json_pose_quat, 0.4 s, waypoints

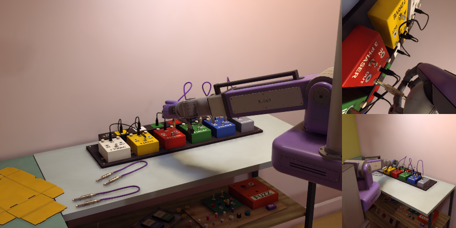R 730 -59 132, 41 -83 -38, 88 47 -7, 0, tips 20 36 104, 20 58 104, 7 32 70, -8 28 64, -17 31 56. Base. Camera -451 1340 797, 61 -71 -34, -76 -65 -2
{"arm": {"position": [0.730, -0.059, 0.132], "rotation": [0.463, 0.413, 0.720, -0.312], "gripper": 0.000, "thumb": [0.020, 0.036, 0.104], "index": [0.020, 0.058, 0.104], "middle": [0.007, 0.032, 0.070], "ring": [-0.008, 0.028, 0.064], "little": [-0.017, 0.031, 0.056]}, "base": [0.000, 0.000, 0.000]}

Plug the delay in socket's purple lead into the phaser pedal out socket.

{"arm": {"position": [0.730, -0.061, 0.113], "rotation": [0.453, 0.396, 0.731, -0.322], "thumb": [0.020, 0.043, 0.100], "index": [0.021, 0.049, 0.099], "ring": [-0.009, 0.029, 0.063], "little": [-0.017, 0.031, 0.057]}}
